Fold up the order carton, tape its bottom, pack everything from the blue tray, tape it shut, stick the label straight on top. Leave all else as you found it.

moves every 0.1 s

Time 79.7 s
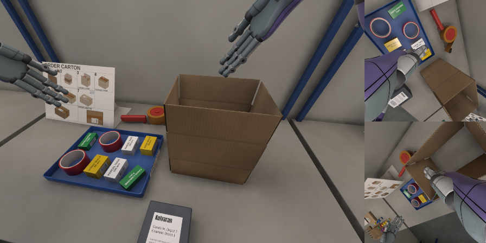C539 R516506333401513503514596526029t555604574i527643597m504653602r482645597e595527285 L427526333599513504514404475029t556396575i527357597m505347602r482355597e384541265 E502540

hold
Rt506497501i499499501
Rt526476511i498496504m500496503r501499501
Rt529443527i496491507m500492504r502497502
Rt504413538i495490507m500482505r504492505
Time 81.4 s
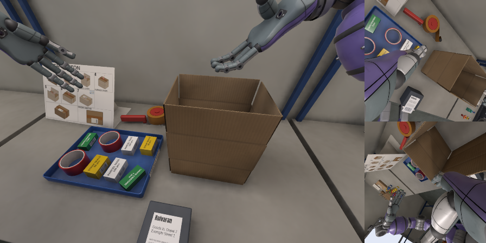C539 R521505335404474490473596503096t516464606i521629607m504631608r487631604e595540284 L437520332592525468506413450029t556396575i527357597m505347602r482355597e389531274 E502540

R508506501483500521500 L523494500513524506500e514482515
R508507501481503520500 L523495500513524506500e515482515
R508508499480505519500 L524495499513524505500e515481514
R507509499480505519500 L523496499513524505500e515480512
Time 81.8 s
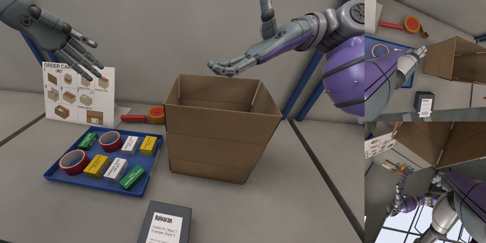C539 R524507335416445505445581480096t516464606i521629607m504631608r487631604e597553279 L446518331573540444492425435029t556396575i527357597m505347602r482355597e395523281 E502540

R507507499480505519500 L524496499513525505500e518480514
R507508500480505519500 L524498499513524505500e517483513
R507508500479506518500e503516487 L525500498513524505500e517483510
R507507499479507518500e506524476 L524500497513524505500e517482509
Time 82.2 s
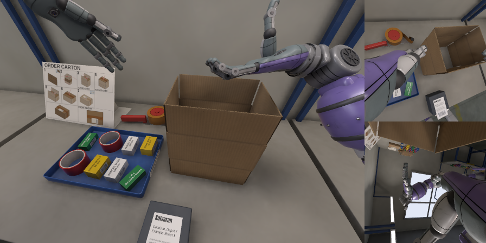C539 R528509337436429530424554464096t516464606i521629607m504631608r487631604e600565269 L456518330545557432471437428029t556396575i527357597m505347602r482355597e403515286 E502540

R506508497479508515500 L523501497513524506500e519486511
R506507497478509513500 L524501497513524505500e517486507
R506505498477510510500 L525501496513524505500e517487507
R505507499476511508500 L524505496513524505500e516492507
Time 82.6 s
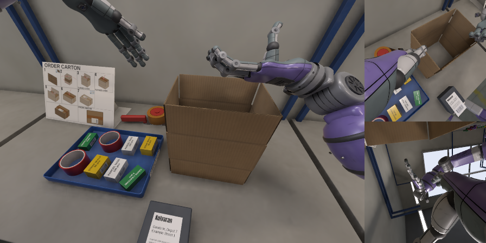C539 R532512337457434561410524463096t516464606i521629607m504631608r487631604e606570257 L465519328515573433450447431029t556396575i527357597m505347602r482355597e411508290 E502540

R506506499476512507500 L523506496513524505500
R506506500475512507500 L523507496513524505500
R506505504475511507500 L524508495513525505500e514490504
R507504509476511507500 L523510495513524505500e511491502
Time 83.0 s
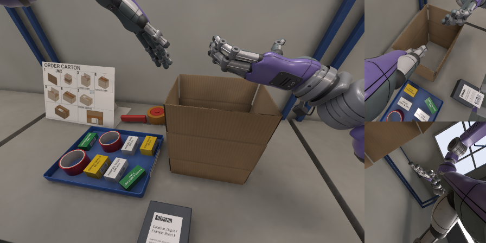C539 R535516338476458588403502474096t516464606i521629607m504631608r487631604e616557249 L474522327486585449430455444029t556396575i527357597m505347602r482355597e418505292 E502540

R507503507477511507500 L521511496512522505500e512495504
R507503501478511507500e512451493 L520513496511521505500
R507504499477510506500e507462494 L521514495512522504500
R507506502476509505500e502471500 L521517494512522504500
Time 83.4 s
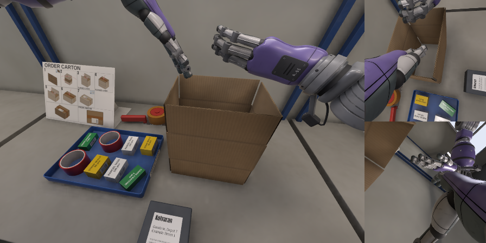C539 R538518340494488599401486492096t516464606i521629607m504631608r487631604e621537247 L482528326467590472418458462029t556396575i527357597m505347602r482355597e422504294 E502540

R507506508474508505500e499474506 L518517495510519504500
R509504515473507504500e497477511 L510510498505511502500
R508504513472506504500e495478513
R504508500472506504500e496481509
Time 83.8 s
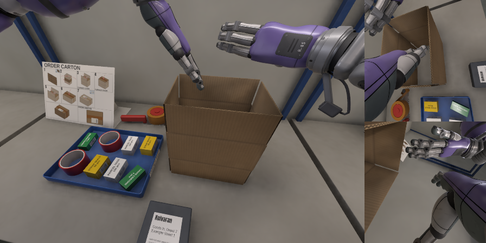C539 R543522345505526596403480510096t516464606i521629607m504631608r487631604e620527251 L487532325460591488413458474029t556396575i527357597m505347602r482355597e424505295 E502540

R502510489471506504500 L499499499500499500500
R502512488471506504500 L500500499
R504513494472506505500
R505512500472506505500
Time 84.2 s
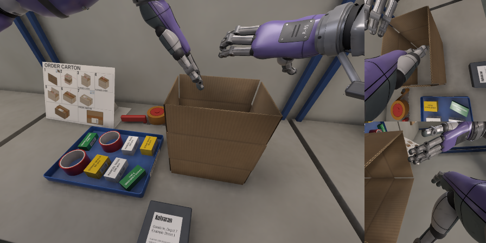C539 R544529341510564576406482527096t516464606i521629607m504631608r487631604e618522255 L487532325460591487413458473029t556396575i527357597m505347602r482355597e424505295 E502540

R507511504472505505500
R508511505472503506500
R508514505472502507500
R508517506473500507500
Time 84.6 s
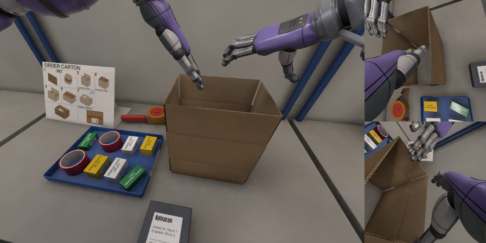C539 R548535341506590543409488539096t516464606i521629607m504631608r487631604e614519262 L487532325460591487413458473029t556396575i527357597m505347602r482355597e424505295 E502540

R509519507473500508500e489500519
R510520507472500509500e487501519
R508516505478499507500
R504509503488499504500
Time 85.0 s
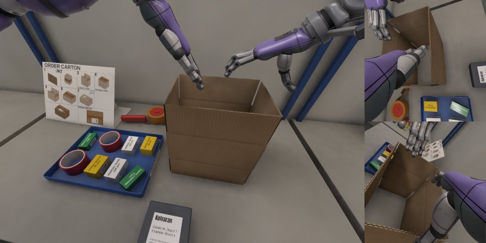C539 R551543342495600506409493541096t516464606i521629607m504631608r487631604e609520270 L487532325460591487413458473029t556396575i527357597m505347602r482355597e424505295 E502540

hold
R500499500500501500500
hold
hold
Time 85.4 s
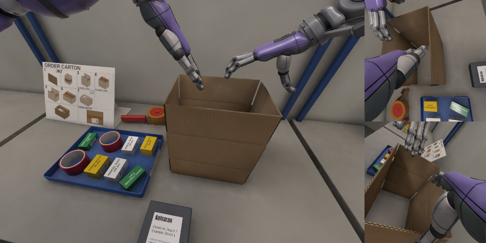C539 R551544342494600503409493542096t516464606i521629607m504631608r487631604e608520271 L487532325460591487413458473029t556396575i527357597m505347602r482355597e424505295 E502540

hold
R500515501 L500515499
R501530502 L499529497
R501534505 L499533496
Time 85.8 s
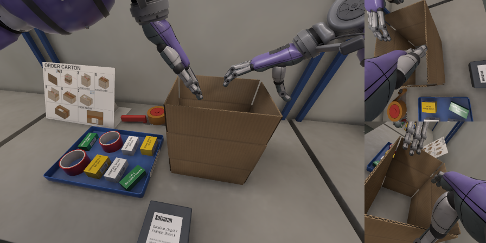C539 R551552343494600503409493542096t516464606i521629607m504631608r487631604e609523271 L487540324459591487413458473029t556396575i527357597m505347602r482355597e423509296 E502540

R501527508 L499527493
R502516514 L497517486
R503506517 L496506482
R502499511e494496507 L498498489
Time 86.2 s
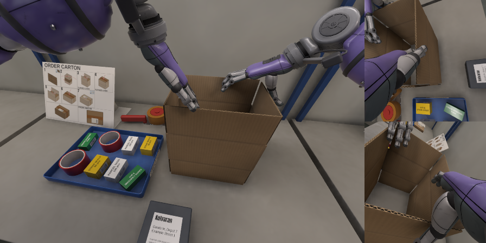C539 R552558349493600503409493542096t516464606i521629607m504631608r487631604e607527274 L486546318460591487413458473030t556396575i527357597m505347602r482355597e418513295 E502540

R501495502 L500494499
R500489494502499504500 L502485508e506490500
R498485491504498510500 L502477514
R499484494506498514500 L499474517501501498500
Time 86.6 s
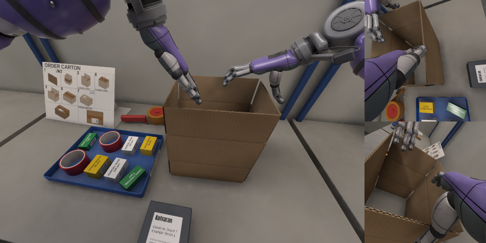C539 R551553347484599507410483539096t516464606i521629607m504631608r487631604e608526272 L486539322460591487413458473029t556396575i527357597m505347602r482355597e420510295 E502540

R500484499507498516500 L494477518501503495500
R500486501505498514500 L481492521502506489500
R500490501504498511500 L470508525503509483500
R498493501503499508500 L464517527503511480500
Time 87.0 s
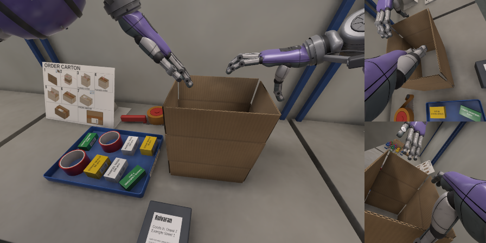C539 R551547347466593514414463535096t516464606i521629607m504631608r487631604e611530268 L478538332477597494405476482029t556396575i527357597m505347602r482355597e415513293 E502540

R499493501503499507500 L463519528503511479500
R501493501503499507500 L465519528503511480500
R501494501503499508500 L466520528503510481500e484525491
R500496501502499506500 L473524524503508485500e491520495
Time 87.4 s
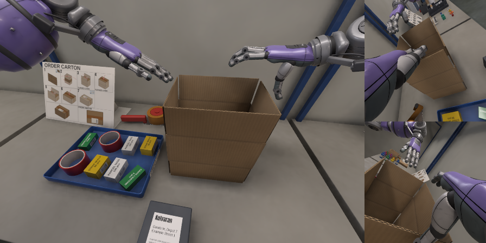C539 R550544348456588517418453532096t516464606i521629607m504631608r487631604e612532267 L464546344506600499400506496029t556396575i527357597m505347602r482355597e404526289 E502540

R500499500501499504500 L479529521502506489500e497519498
R500503500 L487535517501504494500
R500506500 L493535513
R500505500 L498523507
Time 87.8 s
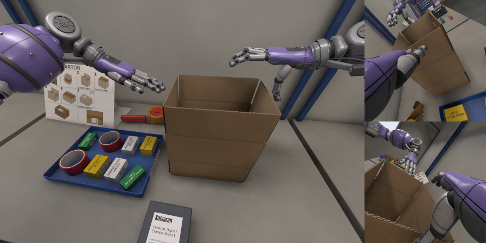C539 R550545348454587517419450531096t516464606i521629607m504631608r487631604e612533266 L459560351514599499401514502029t556396575i527357597m505347602r482355597e404534289 E502540

hold
hold
hold
R494500504500497500500 L506500492500497500500
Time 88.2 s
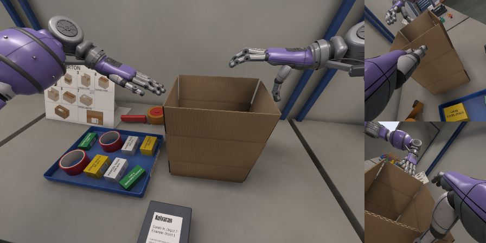C539 R550545348454587517419450531096t516464606i521629607m504631608r487631604e612533266 L460561351514599500401514501029t556396575i527357597m505347602r482355597e405535289 E502540

R487500507500494500500 L513500484500494500500
R482501506500495500500 L516501486500495500500
R481502503e494497508 L518501493500498500500
R481504502500500499500 L519502497500500501500
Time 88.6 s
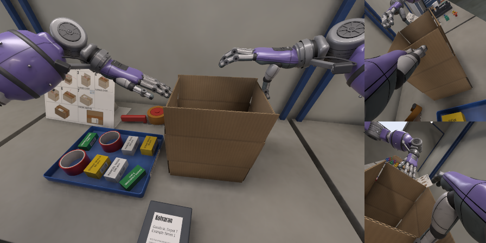C539 R543546350453587515417451526096t515463606i521629607m504631608r487631604e608533272 L467561346513599501401514495029t556396575i527357597m505347603r482355597e401536287 E502540

R480506503500500498500 L520503498500500502500
R478511503499500497500 L521505497500500503500
R477516503498500495500 L522508497500501504500m499499499e509497507
R478521503498500493500 L520512497499501506500m499499499
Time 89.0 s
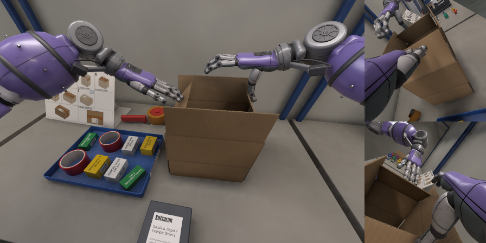C539 R534550351459590513414457527096t514463606i521629607m504631608r487631604e605533276 L475563345510600501401510495029t556396575i527357597m504348603r482355597e404536289 E502540

R482525503498500492500 L516514496499500506500
R486529502497500490500 L511516496500500506500m500499499
R489531502496501488500 L507516497500501505500
R493532502496501486500 L503515497499501505500
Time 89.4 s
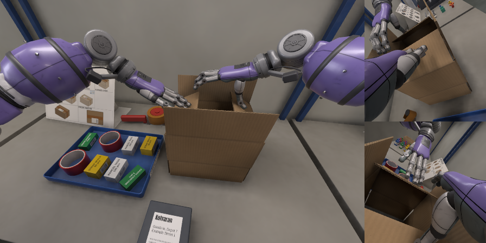C539 R529562352475597508408474529096t515463605i521629607m504631608r487631604e601532281 L479569343503600501400503495031t556396575i527357597m503344598r482355597e407537291 E502540

R496533502495500484500e487493511 L501515497m501502503
R499533501495500483500t501501502e485492513 L498513497500500503500m502503504
R501531501495500484500e485495512 L496511497
R503524500497500491500 L497508498m503505506
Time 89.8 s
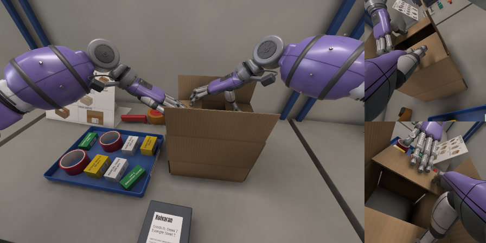C539 R528573352499600501404499530096t516464606i521630607m504632607r487631604e594528286 L478573342501600500400501495030t556396575i527357597m504345601r482355597e406538290 E502540

R504513500499500497500 Lm501503504
Rt499501501m500498502 L500500501m500501501
hold
Rt498500500
Rm500496503
hold
Rt498500500m500495503
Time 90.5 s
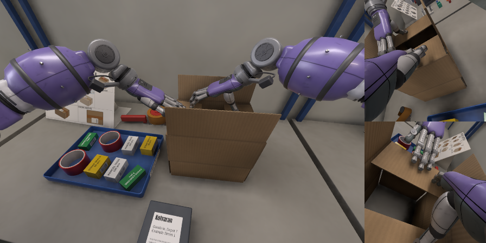C539 R529573352500600501405500530096t516464606i521630607m504632607r487631604e593528286 L478574342500600500400500495030t556396575i527357597m505347602r482355597e406538290 E502540

Rt498500499
L501500501
Rt498500500m500495503
hold
Rm500494503
Rt498501500
R502505500m500494504 L494498496500499498500
L481494486500498495500
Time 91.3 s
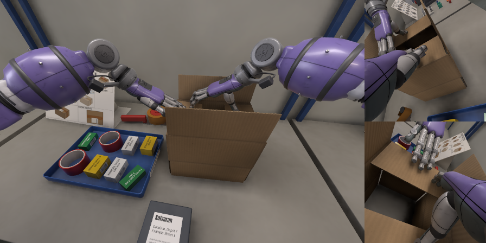C539 R528574352500600501405500530096t515463605i521630607m504631608r487631604e593528286 L477573341501600500400501495030t556396575i527357597m505347602r482355597e404539289 E502540

R501505500 L472491479500496493500
R501505500t499501501 L469490477501496492500e465499466
L472490476501495492500e466497462
R501505500499499500500 L477491474500495492500
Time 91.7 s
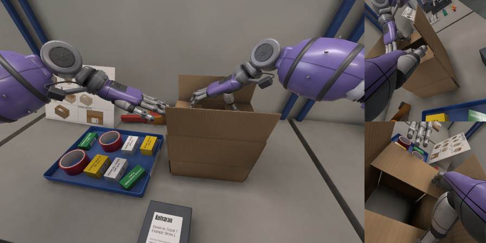C539 R528574352500600501405500530096t514463605i521630607m504630609r487631604e593528287 L465569332512599503401512489030t556396575i527357597m505347602r482355597e390539275 E502540

Rt500502502m500496502 L486490467500495492500
Rm501496501 L498490460501495492500
Rm501497501 L507489455501494492500
L513490454501493492500
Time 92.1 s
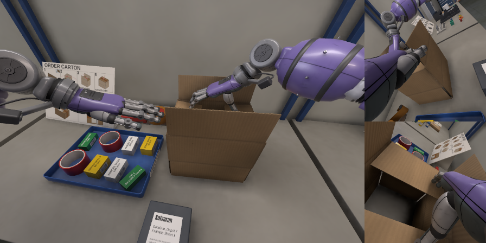C539 R528574352500600500404500529096t515463605i521630607m503629609r487631604e593528287 L463565315524597506405524481030t556396575i527357597m505347602r482355597e379537258 E502540

Rt500502502 L520493461500495494500
Rm501498501 L530495473500497496500
Rt500502502 L539496485
R501504501m502499501 L546498493e515504536
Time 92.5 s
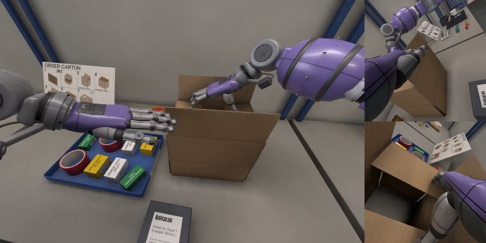C539 R528574352500600500404500529096t515463606i521630607m504629608r487631604e593528287 L475562303529595508408530475030t556396575i527357597m505347602r482355597e378536255 E502540

L547499498500500499500
Rt500502502 L545498502
Rm501500501 L538499508500500500500
L530500515
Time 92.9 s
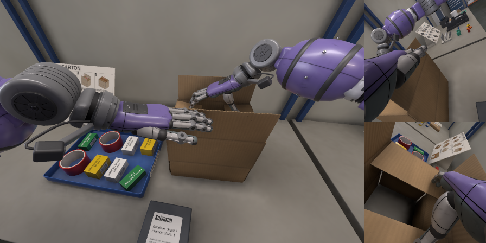C539 R528574352500600500404500529096t515463606i521630607m505629609r487631604e592528287 L494561303529595508408530475030t556396575i527357597m505347602r482355597e388539273 E502540

Rm500500501 L522501521499500501500
L513503525499500503500
Rt500502502 L507507526499500504500r498500499e514498516
Rm501500500 L503511526499499504500r496500500
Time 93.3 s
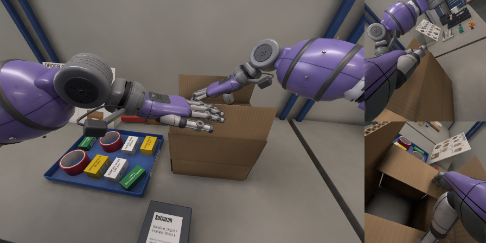C539 R528574353500600500404500529096t513464606i521630607m503630609r487631604e593528287 L501562312526596507407527476030t556396575i527357597m505347602r487353595e397539282 E502540

L501515523499499504500r496502502
Rt504502502 L500519520498499505500r495503504
L500523518497499506500r495504505
Rt505502502m502499501 L500527517497499508500r494505506
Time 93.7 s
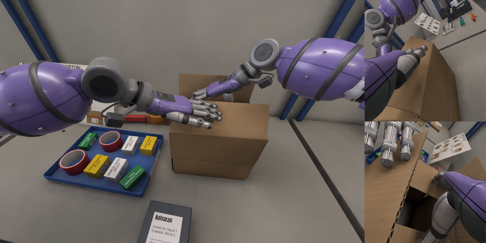C539 R528574352500600500404500529096t513464606i521630607m504631608r487631604e593528287 L501568321522597506406523476030t556396575i527357597m505347602r485349590e401541286 E502540

R501494499t505502502 L499527513497499509500r494507508
R501476500 L498526508496499509500r496508509
R500461500t504502502 L498520503497500508500r498507508
R500454500t500499500m500500499e496477500 Lm499502503r499506507
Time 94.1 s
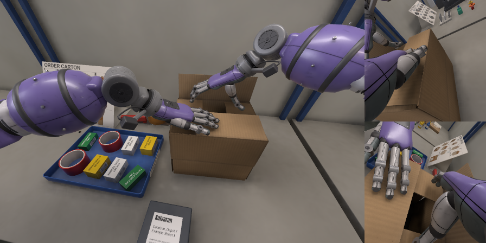C539 R528564352500600500404500529096t517465608i521630607m505630609r487631604e592525287 L501577325513599504404514475031t556396575i527357597m505344598r479354595e404542288 E502540

R501454500t498498498m499500499e494476501 Lr500505506
R501454501e493476500 Lm499504505r501505506
R500466500e493484502 Lr502506507
R500483500 Lm500504505r502506507
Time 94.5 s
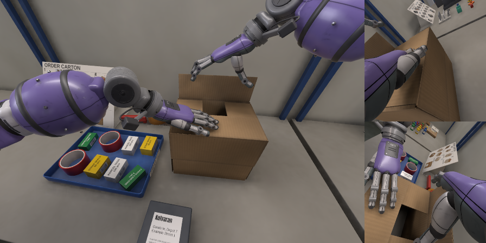C539 R528546352500600500404500529096t516464606i521630607m504630608r487631604e590515287 L501577325512599504404513475031t556396575i527356597m504344599r479356598e405542288 E502540

Lm500505506r503505506
hold
Lr504504505
L499505499
Lr504504504
R500501501 Lr503503503
L499505499498500503500m498505505r503503503
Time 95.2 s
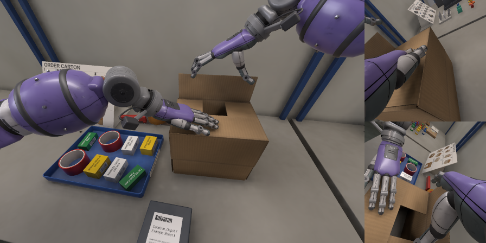C539 R528545352500600500404500529096t516464606i521630607m504630608r487631604e589515287 L501577325513599505404513475031t556396575i527357597m505345600r481356599e405542288 E502540

R501501501 Lr503503503
Lm498506506r504503503
Lr504503502
R501500501500502500500 Lm497506507r504502502
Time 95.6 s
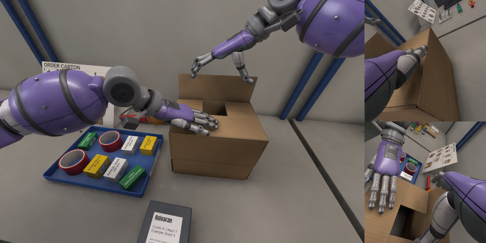C539 R529545352500600500404500529096t516464606i521630607m504630608r487631604e589515287 L501577325512599504404513474030t556396575i527357597m505346600r483357599e405542288 E502540

R507500503499510500500 L499507499r503502502
R515499505499519499500 L499509499m497507508
R519499506498524499500 L499509499
R519498506498525500500
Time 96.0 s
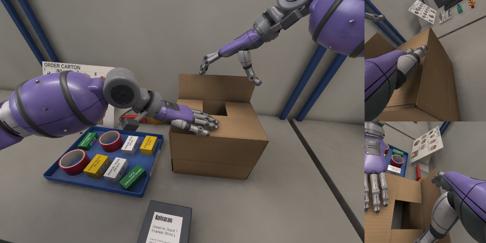C539 R535545354501600498416502555096t516464606i521630607m504630608r487631604e593514284 L501577325513599505404514475031t556396575i527356597m505345600r483356598e404543288 E502540

R519498507499525500500e512491488 Lm497509509r502502503
R520499507499525500500e510489489 Lr501502503
R518501506499524500500 Li499501500m497509510r501502502
R515505504499524499500 Lr501501501
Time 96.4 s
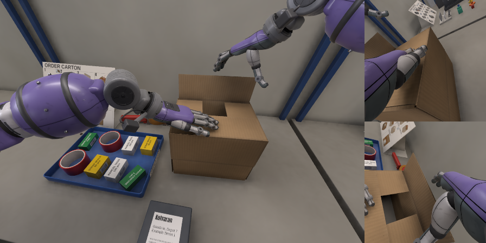C539 R543545356499600496442503581096t516464606i521630607m504630608r487631604e598511279 L501578325514599505404515475031t556396575i526357596m505345600r483356598e404543288 E502540

R507513500501522499500 Lm497510510
R499521494503518499500
R495522487503514500500 Li500499500m497510511
R493519480502512500500 Li501499500m497511511
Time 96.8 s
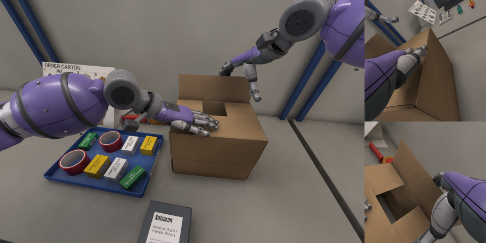C539 R542553352500600500465500594096t516464606i521630607m504630608r487631604e602511276 L501578325514599505404515475031t556396575i526356596m504345600r483355598e404543288 E502540

R493515474501508500500 Li501501502
R496513471500504500500e511499487 Li500501501m497512512r501502501
R498515469
R499518469497500499500i502495504 Lr500501501
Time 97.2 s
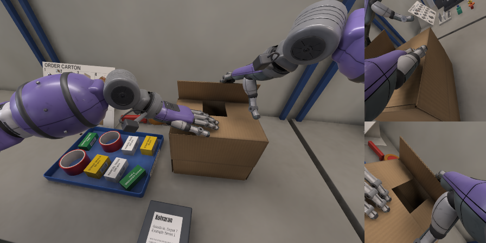C539 R540557340499600502471497596096t516464606i520635603m504630608r487631604e607511270 L501578325514599505404515475031t556396575i527356596m504346600r483356598e404543288 E502540

R501523473495500499500i502493506 Lm497512512
R503527478493500500500i501492506m500499501
R504532488492500500500i501491507 Lm497512513
R505535496491500500500i499491507
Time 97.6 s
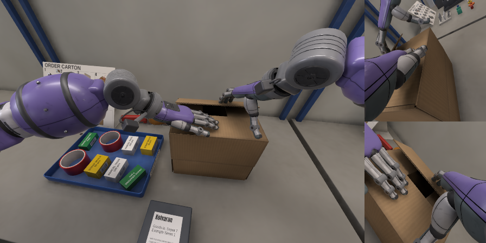C539 R540567333499600497470503595096t516464606i524631606m505632607r487631604e610515267 L501578325514599505404515475031t556396575i526356596m503345601r482356598e404543288 E502540

R504525501i498491506m499497502 Lm498513513r500501501
R503512501i497494504m499497503
Rm498496503
Ri498497502m498496504 Lm500513513
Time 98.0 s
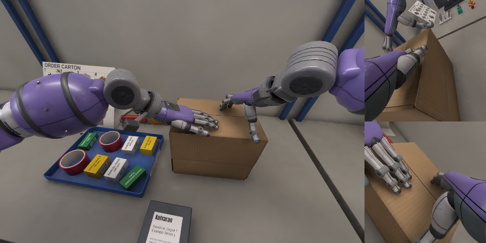C539 R541571333498600495470504595096t516464606i522627609m505633607r487631604e610517268 L501578325514599505404515475031t556396575i526356596m502345601r482356598e404543288 E502540

R502503501i498498501m497495504 L498505498
R502491501e497491501 L497494493m501513513
R502476501i499499500m497494503 L496481487
R501466501i499501499m498496502 L492471484m502511510r500499499
